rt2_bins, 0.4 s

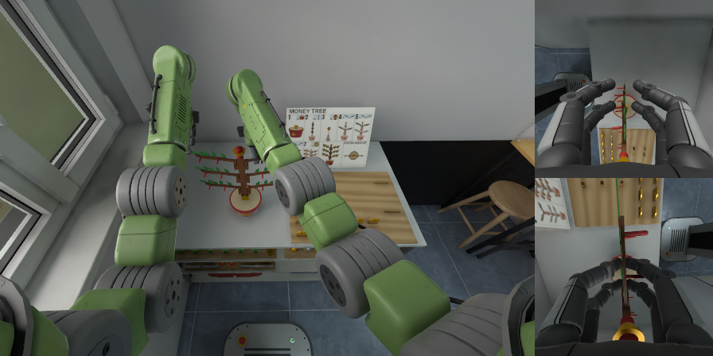R 631 17 331, -3 -17 -99, -100 2 3, 0, tips 18 -8 145, 18 7 146, -18 8 146, -18 -7 146. L 629 266 389, -2 20 -98, 100 -2 -3, 24, tips 18 20 147, 18 -20 147, -18 -20 146, -18 20 147. Base. Head 0 52. Camera 111 1 888, 61 0 -79, 0 -100 0

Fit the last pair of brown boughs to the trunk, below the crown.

0 128 128 128 128 128 128 248 128 104 142 128 164 155 127 163 154 127 93 152 128 128 128 128 128 128 207 128 128 128 128 128 128 128 128 128 128 128 128 128 128 128 128 128
